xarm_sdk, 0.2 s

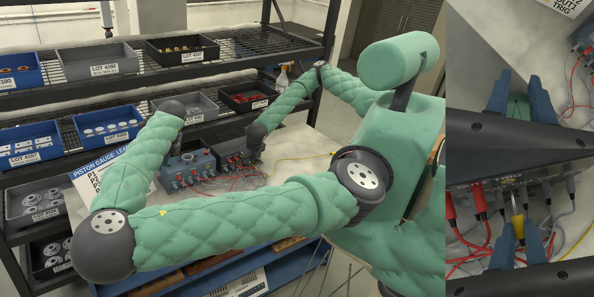R 596 -176 86, 26 -25 -93, -38 -91 14, 13. L 654 305 310, 25 4 -97, 18 -98 0, 23. Camera -20 901 957, 49 -68 -55, -80 -60 3
right.set_servo_cartesian([596.2, -175.8, 85.5, 171.3, -19.4, -19.6])
right.set_gripper_position(101)
left.set_servo_cartesian([653.7, 305.2, 310.1, 179.9, -15.0, 10.1])
left.set_gripper_position(177)

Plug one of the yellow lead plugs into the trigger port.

right.set_servo_cartesian([596.0, -175.6, 85.6, 171.3, -19.4, -19.2])
right.set_gripper_position(0)
left.set_servo_cartesian([653.9, 305.6, 309.9, 180.0, -15.0, 10.1])
